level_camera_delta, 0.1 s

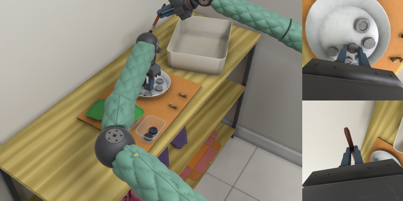R 43 711 1324, -81 52 26, 54 84 2, 11. L -16 940 1126, 0 100 0, 70 1 -71, 32. Camera 972, 0 67 74, 100 0 0

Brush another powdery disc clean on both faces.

R500500500500500500490 L500500499500500500494
